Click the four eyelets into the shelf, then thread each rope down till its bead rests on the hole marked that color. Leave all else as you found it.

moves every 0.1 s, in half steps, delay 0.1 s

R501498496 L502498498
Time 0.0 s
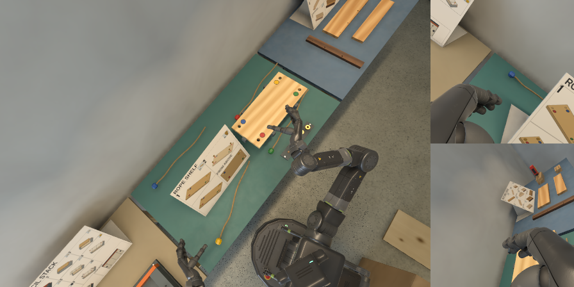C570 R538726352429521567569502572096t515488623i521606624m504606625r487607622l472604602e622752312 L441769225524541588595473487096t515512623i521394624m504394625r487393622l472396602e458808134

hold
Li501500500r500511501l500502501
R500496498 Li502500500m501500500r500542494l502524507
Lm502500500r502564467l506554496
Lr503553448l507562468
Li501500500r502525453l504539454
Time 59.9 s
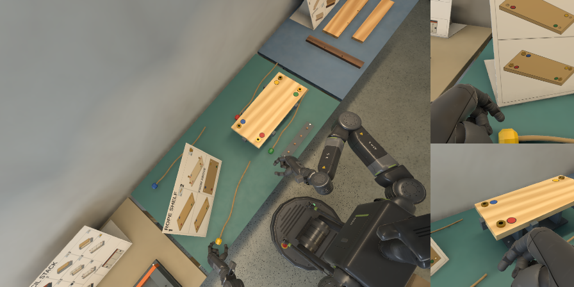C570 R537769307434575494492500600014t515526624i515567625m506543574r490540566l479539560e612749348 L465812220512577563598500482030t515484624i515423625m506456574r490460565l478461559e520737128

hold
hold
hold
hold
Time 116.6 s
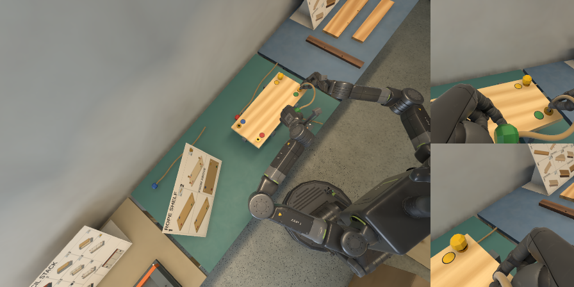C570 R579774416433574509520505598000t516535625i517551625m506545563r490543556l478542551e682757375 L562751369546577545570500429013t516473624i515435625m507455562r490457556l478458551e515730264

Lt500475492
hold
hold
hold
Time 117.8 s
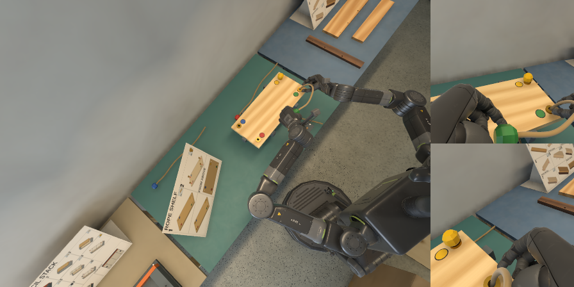C570 R584775415430571511519505598016t515525624i516569625m507543572r490540565l479540557e689759374 L562753369546577545570500429013t514473624i515435625m507455562r490457556l478458551e515731264

R539502490510502535500i500498500m500500502r500500501
R530504489510500537500i500498500m500501502l500500501
R527512490510500537500
R523524491510502535500l500499501 L500498498
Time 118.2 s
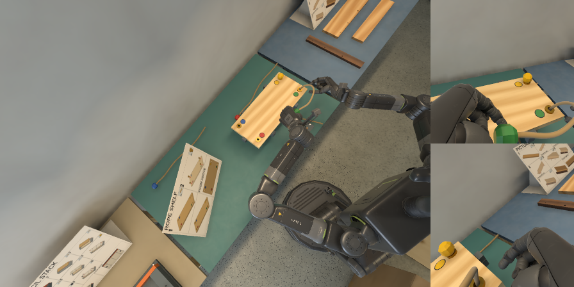C570 R592775413414549516520503598017t515524624i515570625m507543574r490540566l478540559e706767368 L562752369546577545570501429013t514473624i515435625m507455562r490457556l478458551e515731264

R517554494510502535500
R507582494510502535500
R499602496510500535500e493626418 Lt504475492
R493604497509502533500e467648393
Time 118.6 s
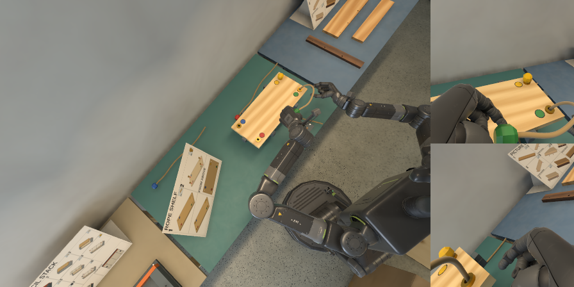C570 R594787412405526519520501598017t515524624i515570625m507543574r490540566l478539559e709783358 L562752369546577545570501429013t514473624i515435625m507455562r490457556l478458551e515731264

R484588501507502523500e448628399
R470556504505502513500e436586430
R466524505e443548463
R472508504500502502500
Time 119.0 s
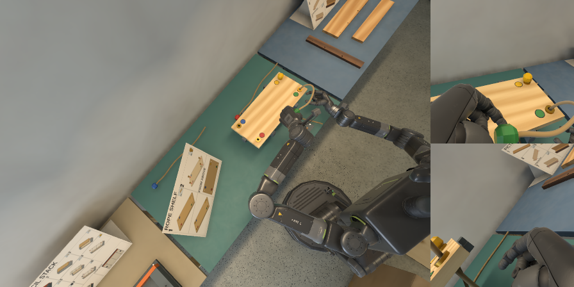C570 R591801413403512520520500598017t515524624i515570625m507543574r490540566l478539559e702801344 L562752369546577545570501429013t515473624i515435625m507455562r490457556l478458551e515731264

hold
hold
R502498498
hold
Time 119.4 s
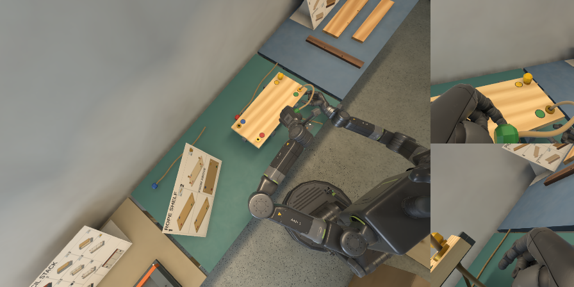C570 R588802414403511521521500598017t515524624i515570625m507543574r490540566l478539559e697804342 L562752369546577545570501429013t515473624i515435625m507455562r490457556l478458551e515731264

hold
R470500502t500504500i500496500e459512490
R442502508 Lt503476492i504523492
R436502508t500504500i500496500
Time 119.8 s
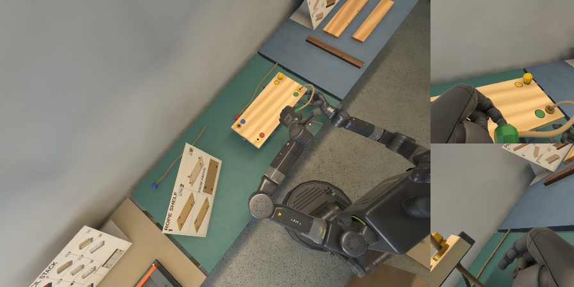C570 R586802414403511521521500598016t515525624i515569625m507543574r490540566l478539559e695804341 L562752369546577545570501429013t515473624i515435625m507455562r490457556l478458551e515731264

R458502505t500504500i500496500
R480498500t500504500i500496500 Lt502477493i503522492
Rt500504500i500496500
R502496498t500504500i501495500
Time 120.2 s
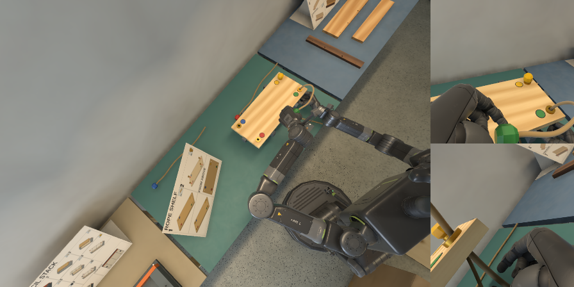C570 R576803415403511521521500598009t515530624i515564625m507543574r490540566l478539559e684806341 L562753369546577545570500429014t516473624i516435625m507455562r490457556l478458551e515731264

Rt500504500i501495500
Rt500504500i501495500
Rt500504500i500495500
Rt500504500i500495500
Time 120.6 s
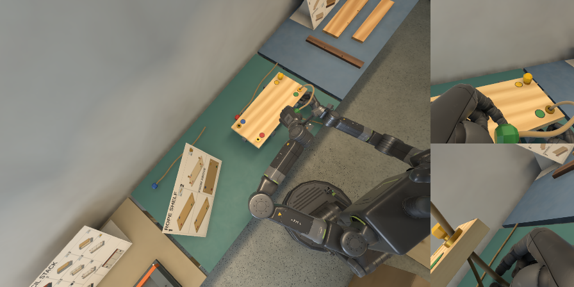C570 R576803415403511521521500598000t515535624i516558625m507543574r490540566l478539559e684806341 L562752369546577545570501429014t516473624i516435625m507455562r490457556l478458551e515731264

R505498497t499504500i500495500 L505498505
R525498493t500505500i501494500 L517498541
R551500489500502500500t500507500i501493499 L529498576e538490574
R578502489497504497500t500508499i501492498 L530498573498496502500
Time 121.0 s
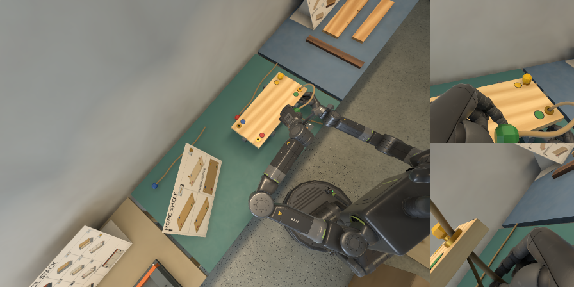C570 R578803415403511521521500598000t515536625i516556627m507543574r490540566l478539559e685806341 L563752372546576545570501429014t516473624i516435625m507455562r490457556l478458551e516731267

R594500490496508493500t500510497i501491497 L521496549497492505500
R601498493493514485500t501518493i503482493m500500497r500500498l501501498e593478505 L515500534495488505500
R595498494490520480500t503526489i505473489r500500497e582470511 L513504532495486503500
R588500500487524476500t503528488i506472487m500500497l501501497e568466514 L514516536495484503500
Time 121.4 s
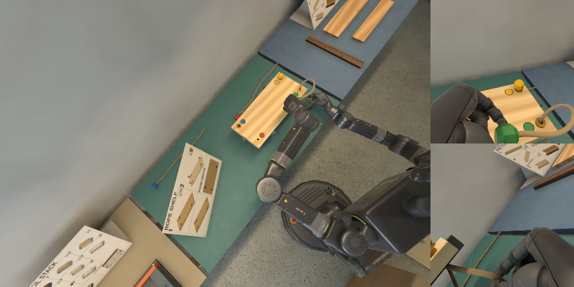C570 R595804413405517526527502596000t515537626i516555627m507544574r490540566l478539559e702804339 L567753385542579545573500432014t516473624i516435625m507455562r490457556l478458551e523728279

R584500502487524476500m500500497r500500497e554468511 L515526540495484505500
R581500505486524474500i505474488m500500497r500500497l500500498e545470511 L517536539495486505500
R581498505488524474500m500500497l500500498e541470510 L515538540495486505500
R581498505489526476500m500500497r500500497l500500498e535470509 L515536540495484505500
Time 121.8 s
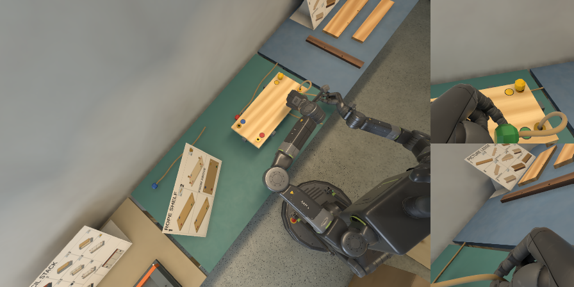C570 R613805414415535539543505590000t515537625i516553626m507544570r490540562l479540556e714798341 L570758393535582546580500440014t516473624i516435625m507455562r490457556l478458551e531728289

R579500506489524476500m500500497l500501498 L517536539495484505500
R564498505490520480500m500500497r500501497l500501498 L513528532497488505500
R544498503493514485500m500500497l500501498 L509520523497492503500
R520498500496508493500m500500497r500501498l500501498 L502508508
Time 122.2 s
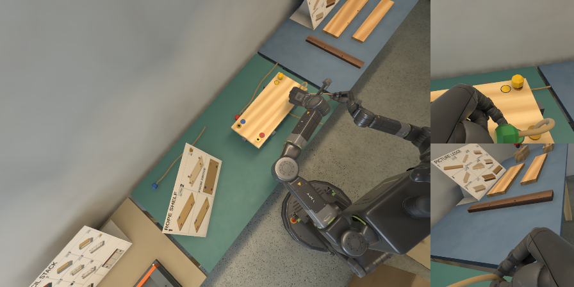C570 R629806416429551548558503582000t515537625i516554626m507544566r490540559l479541553e721792343 L573766401528584546585500448014t516473624i516435625m507455562r490457556l478458551e541730297

Rm500501498r500501498l500501498 L500502500500498500500
hold
Rm500501499r499501499
Rr499501499
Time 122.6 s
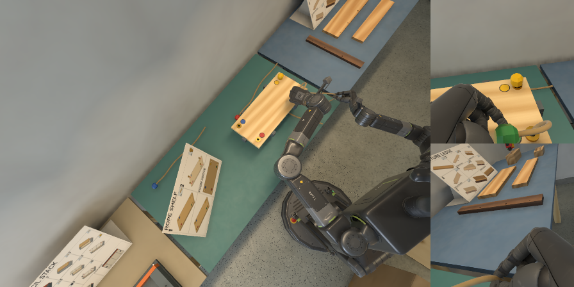C570 R632806417432555550560503580000t515537625i516554626m507544563r490541557l478542551e721792343 L573767403527585546586500449014t516473624i516435625m507455562r490457556l478458551e542731299

Rt502523491i504477490r499502499 Lt502487497i501512497
Rt502520493i504480492 L500498500t500499500i500501500
Rt502518494i503483494 L500496502t500501500i500499500
R501498496t502516495i503484495 Lt500501500i501499500
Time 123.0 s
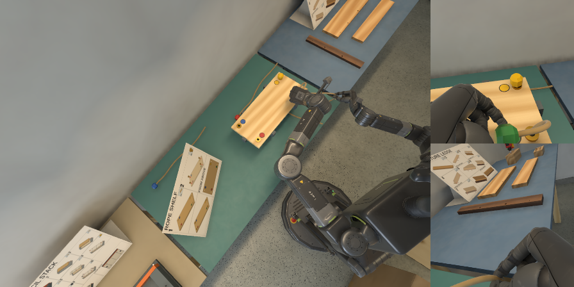C570 R632806417432554550560503580000t515537625i516554626m507545563r490543556l478542551e721792343 L574767403527585546586500449015t516474624i516434626m507455562r490457556l478458551e543731299

R503498497t501515495i502485495 L500490498t500502500i500498500
R503498497t500515495i500487495 L498484492t500502500i500498500
R508498498500502498500i501488496 L493474487t500508500i500492500m500501504r500501502l500501501
R514502497t501514496 L489468478t500511500i500488500m500501506r500502506l501502505
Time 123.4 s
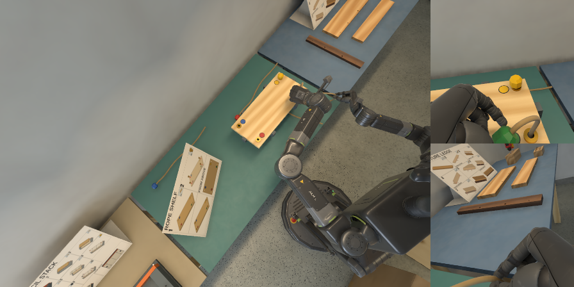C570 R633806417432554550560503580000t515536626i516553626m507545563r490543556l478542551e721791343 L574766403527585546586500449018t516477624i516432626m507455562r490457556l478458551e543730299

R526506498497504497500 L485466470503500497500r500502504l500501504
R547514498496508493500i502488496 L487474458513500493500t499505500i499494500m500500506r500503504l501502504
R563518499496510489500t501513496m500500501r500500501e540474494 L485482450522500487500m499500506r500502504l501501504e442508451
R569522497494510489500l500499501e543468493 L485486448525500484500l501501504
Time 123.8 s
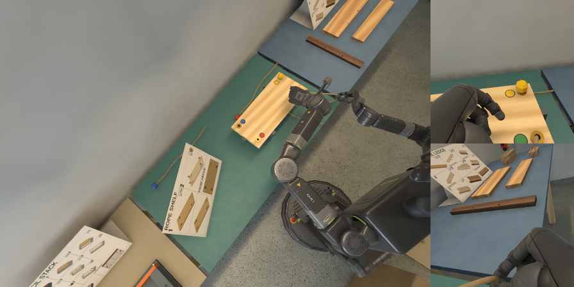C570 R638808417435557551563502578000t515536626i516553626m507545563r490543556l478542551e725790342 L571760398528583549586500449034t515487625i516420626m507456569r490459560l478460555e537729294

R563518499494510491500e537472492 L486488454522500487500m500501503
R549514500496508493500i502489496e527480492 L490490463516500490500r500500502
R531508500499504494500l501500500 L495494477511500494500l500500501
R514504499 L497496488r500499501
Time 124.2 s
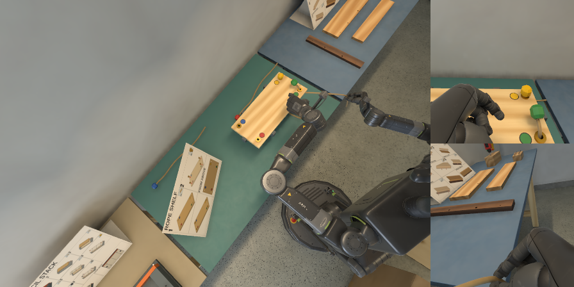C570 R652813417443563552568500573000t515535626i517552626m507545564r490543557l478541552e733784340 L569757389535571561586500450034t515487625i515420626m506457574r490461565l479461559e526732283

Rr500499500 Lr500499501
Rm500500501
L497498497
hold
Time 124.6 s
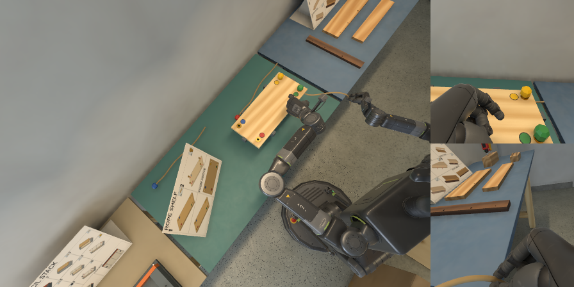C570 R653814417444564553568500573000t515535626i517552626m507545564r490542557l478541552e733784340 L569757389536570562586500450034t515487625i515420626m507457574r490460566l478461560e526733283

hold
hold
R497496497 L497498497
hold
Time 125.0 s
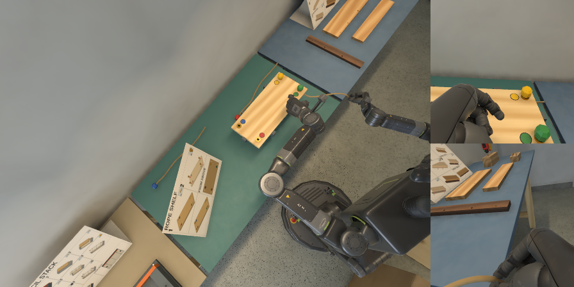C570 R653813417444564553568500573000t515535626i517552626m507545564r490542557l478541552e733784340 L569757388536570562586500450034t515487625i515420626m507457574r490460566l478461560e526733283

hold
hold
hold
hold
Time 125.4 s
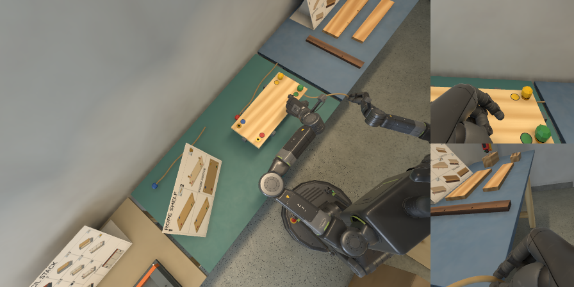C570 R652813417444564553568500573000t515535626i517552626m507545564r490542557l478541552e733784340 L568757388536570562586500450034t515487625i515420626m507457574r490460566l478461560e526733283

R485494497t501513496i502491497r500500501l500500501 L477496480500498500500t500497500i500503500
R472486496t500506498i500498499m500499503r500500502l501499502 L453494463500496500500t500495499i500504499
R475456489t500497498i499510500m500499507r500499504l501498505 L424492443502494500500t500498500i500502500e457496436
R486426481500496500500t500492499i498515500m500498508r500498507l500499503 L412492433502492498500t500497500i500503500
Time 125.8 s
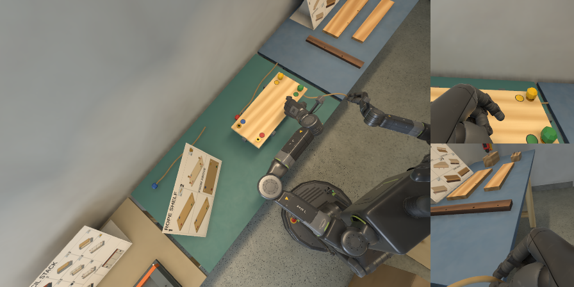C570 R649812417444564552568500573000t515534626i517553626m507544566r490542558l478541553e730786341 L563757384535570563587500451029t515484624i515423625m507457574r490460566l478461560e520733275

R476418474500486498500t500491499i498517499m500500507l501498504 L404490426502490500500t500500501i500499500
R455432471499478496500t500493500i499510499m500500503r500499505e492480528 L409490428500490500500
R436444469499474496500i500503500m500501502r500500502l501499503e478490531 L407490430500490500500t500501500i500499500e466498409
R428448468499472496500i500499500 L405490430500492500500e472496406
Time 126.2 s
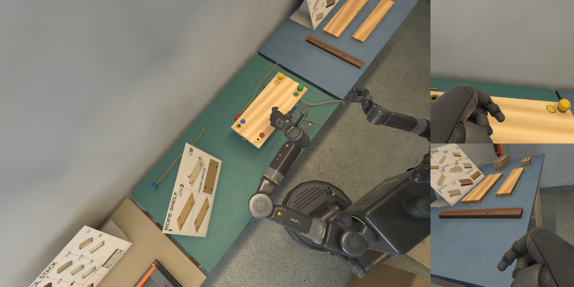C570 R644799412441565548562500578014t515527624i515569625m507544574r490540565l479538557e730782345 L546755372531569566590501457029t515483625i515423625m507457574r490460566l478461560e514734262

R423452467499470496500r500500501 L405490428500492500500e478500407
R423452467499468496500l500501501 L405492428500490500500e482504406
R423452467499468496500i500499500e454502532 L405490428502490500500e488502408
R425452467499468496500e449498531 L405492428500490500500e495504411
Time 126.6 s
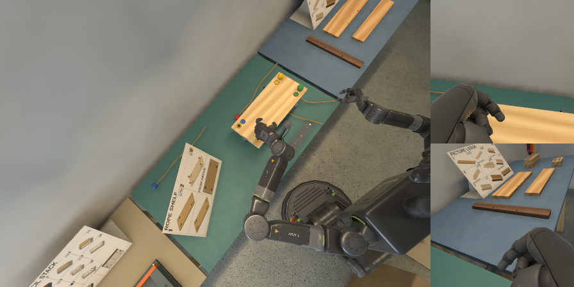C570 R629789406434567535545498589015t515526624i515568626m507544574r490540566l479539559e723782351 L527754358527569568593501463029t515484625i515423626m507457574r490460566l478461560e509733243

R426448469499470496500e445492530 L407488430500490500500e500500414
R426456469497470497500e442496533 L407494430500490498500e503504420
R424454469499470496500e438492534 L407490430502490500500e506504423
R426454469499470496500 L407490430502492500500e509504428
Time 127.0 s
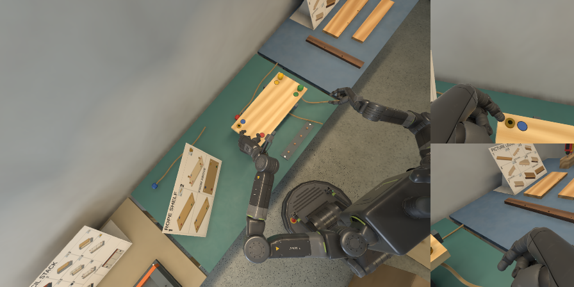C570 R613780399431569519525498597015t515526624i515567626m507544574r490540566l479539559e711782358 L507753343522568569595500469029t515484625i515423626m507457574r490460566l478461560e508734225

R426452469499470496500 L407490430500492500500e512504432
R426452469499470496500 L407490430500490500500e512502442
R426452469499470496500 L409490430500490500500
R426454471499470496500 L410492431500490500500
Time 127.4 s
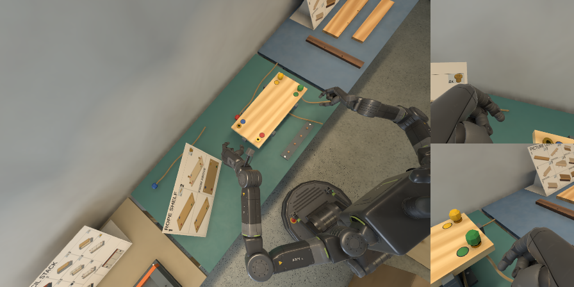C570 R598771392431572504504498600015t515526624i515567626m507544574r490540566l479539559e698779365 L488751329518568571597500475029t515484625i515423626m507457574r490460566l478461560e511735212

R426454471497470497500 L410492431500490500500
R428454470498472498500 L410490431502490500500
R444462475500476498500 L409490430502490500500
R461472482500484498500 L410488431500490500500
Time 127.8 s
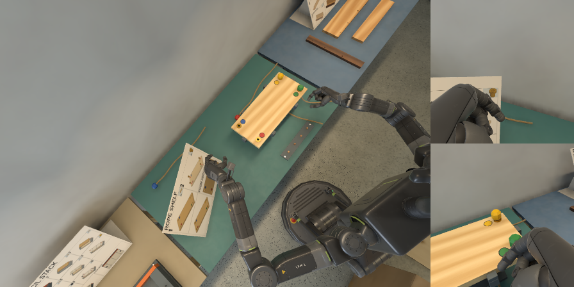C570 R582762385433574489483500599015t515526624i515567626m507544574r490540566l479539559e682774369 L468750315514567573598500482029t515484625i515423626m507457574r490460566l478461560e513735203

R484484491500492500500 L410488431500490500500
L414488435500490502500
R504498501 L431490447500492502500
L453492463500494500500
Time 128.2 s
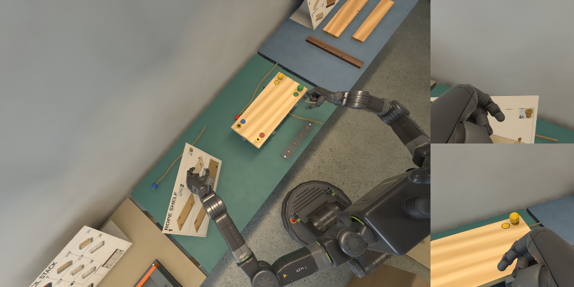C570 R577758383435574484476500597015t515526624i515567626m507544574r490540566l479539559e677772370 L449748301509567574599499488029t515484625i515423626m507457574r490460566l478461560e514736201

L477496480500496500500
L494496493
hold
hold
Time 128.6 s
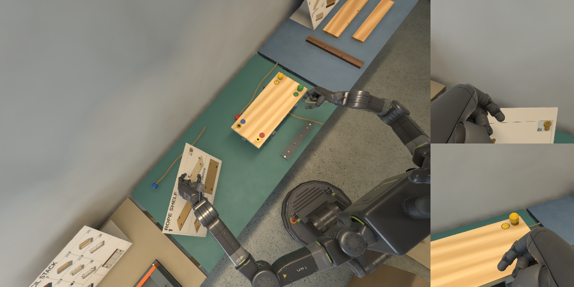C570 R577758383435574484476500597015t515526624i515567626m507544574r490540566l479539559e677772370 L442747296507567574600500491029t515484625i515423626m507457574r490460566l478461560e514736201

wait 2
R506500501 L504498501
R507500503 L507496503
L507496503
hold
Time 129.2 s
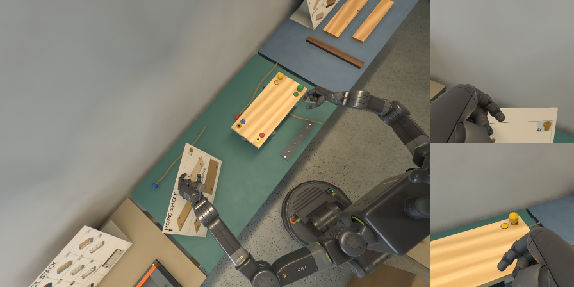C570 R577759383435574484476500597015t515526624i515567626m507544574r490540566l479539559e678772370 L443748297507567574600500491029t515484625i515423626m507457574r490460566l478461560e514736201

R504498499
hold
hold
B499502499
B497507496
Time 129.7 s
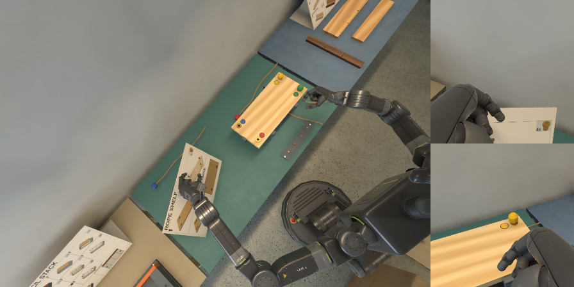C570 R577759383435574484476500597015t515526624i515567626m507544574r490540566l479539559e678772370 L443747297507567574600500491029t515484625i515423626m507457574r490460566l478461560e514736201

B495514493
B492521489
B490527486
B488532484
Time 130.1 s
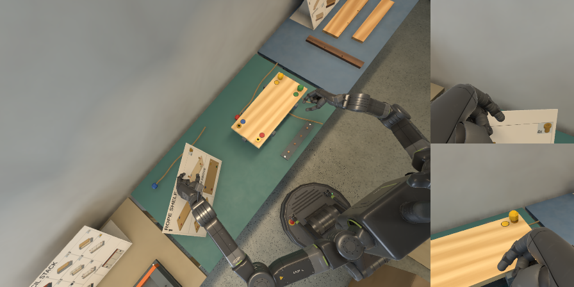C570 R577759379434574485478500598015t515526624i515567626m507544574r490540566l479539559e677772364 L440747296508567574599500489029t515484625i515423626m507457574r490460566l478461560e510736199

B486538481
B484543478
B483547476
B482551474
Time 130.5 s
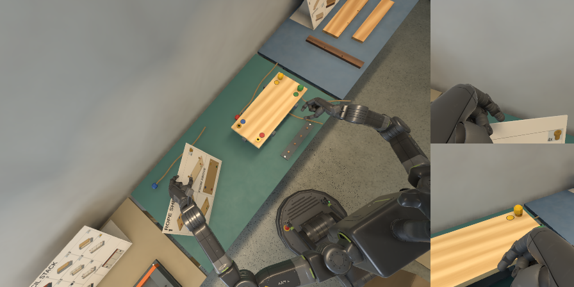C570 R573759368434574489484500599015t515526624i515567626m507544574r490540566l479539559e673772349 L432747293513567573599500483029t515484625i515423626m507457574r490460566l478461560e498736193

B480555472
B479559470
B478561469
B478563468
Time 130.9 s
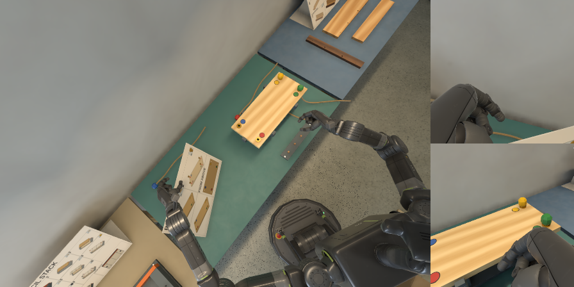C570 R567759353433574495492500600015t515526624i515567626m507544574r490540566l479539559e665772327 L421747290519567572597500475029t515484625i515423626m507457574r490460566l478461560e478736185

B477564467
B477565467
B477566467
B477566467
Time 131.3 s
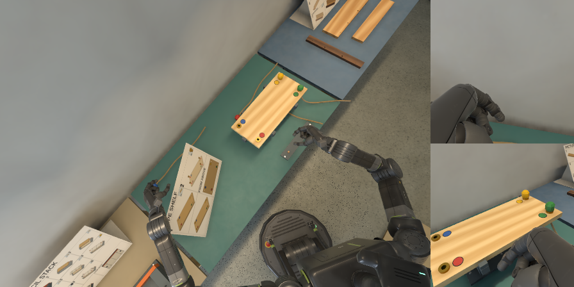C570 R558758335433574502503500600015t515526624i515567626m507544574r490540566l479539559e651772295 L405747288526567569594500465029t515484625i515423626m507457574r490460566l478461560e448736176

B477566466
B477563468
B478560469
B479557471
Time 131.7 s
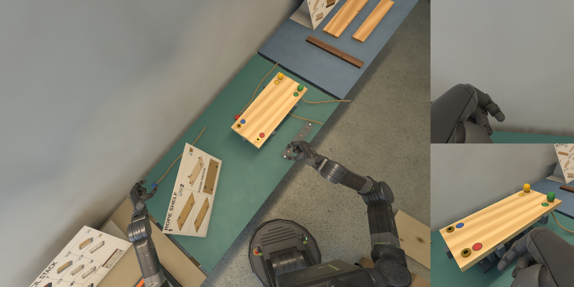C570 R549758321433574508511500599015t515526624i515567626m507544574r490540566l479539559e641772276 L393748287532567567590500457029t515484625i515423626m507457574r490460566l478461560e430736173

B481555472
B482552474
B483547476
B484542479
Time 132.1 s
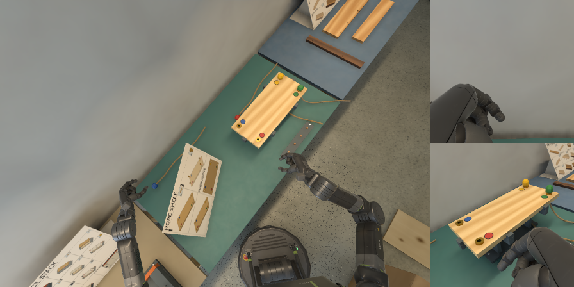C570 R540758309434574513519500598015t515526624i515567626m507544574r490540566l479539559e628772256 L382747287537567564587500450029t515484625i515423626m507457574r490460566l478461560e409736171

B486538481
B488532484
B491525487
B493519490
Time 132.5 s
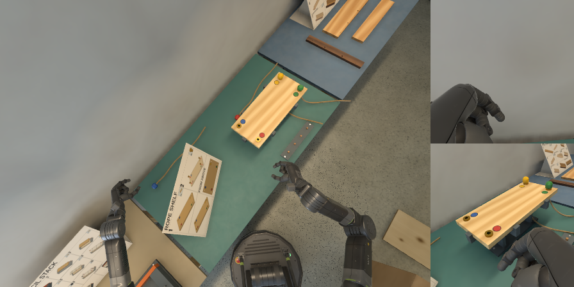C570 R533758300435574517525500597015t515526624i515567626m507544574r490540566l479539559e616772241 L374747288541567562584500445029t515484625i515423626m507457574r490460566l478461560e392736170

B495514493
B497507496
hold
hold
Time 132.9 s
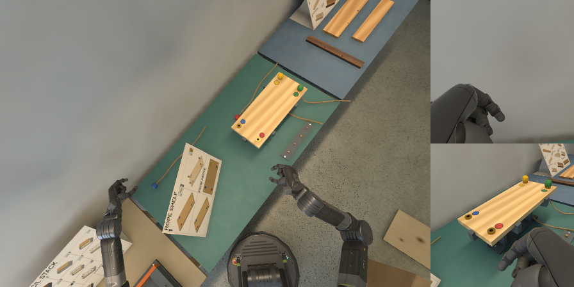C570 R531758299435574518526500597015t515526624i515567626m507544574r490540566l479539559e613772238 L372747288542567561583500444029t515484625i515423626m507457574r490460566l478461560e388736170

hold
hold
hold
hold
